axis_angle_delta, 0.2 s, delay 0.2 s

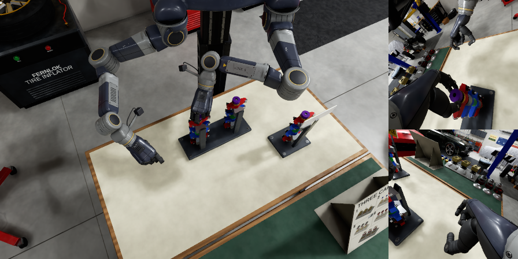R 472 -332 202, -19 29 -94, 83 56 1, 29, tips 16 17 107, 16 77 108, 6 43 74, -10 40 66, -21 39 60. L 344 -148 247, 0 0 -100, -90 43 0, 26, tips 15 -25 124, 25 -66 125, 6 -66 125, -10 -43 56, -22 -42 51. Base. Camera 888 -216 1094, -49 5 -87, 13 99 -2

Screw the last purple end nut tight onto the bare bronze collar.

right position: 0.0 0.1 0.0; gripper: 2.9; index: 0.0 0.0 0.0; middle: 0.0 0.0 -0.1; ring: 0.0 0.0 0.0; little: 0.0 0.0 0.0
left position: 0.1 0.1 -0.2; rotation: 0.02 -0.06 -1.00 8.5; gripper: 1.1; thumb: 0.1 -1.4 -0.4; index: -0.1 0.7 -0.2; middle: 0.1 0.7 -0.3; ring: 0.0 0.0 0.0; little: 0.1 0.1 0.0
base: 0.0 0.0 0.0
